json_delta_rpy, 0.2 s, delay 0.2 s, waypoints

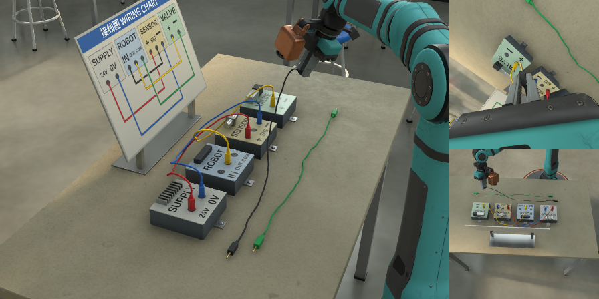R 481 -482 181, 37 -1 -93, -79 52 -33, 12. Camera 40 865 835, 38 -75 -54, -89 -45 1

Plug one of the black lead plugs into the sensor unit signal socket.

{"arm": {"position": {"x": 15.3, "y": 49.1, "z": 25.5}, "rotation": {"roll": 13.1, "pitch": -9.5, "yaw": -12.3}, "grip": 0.00}}
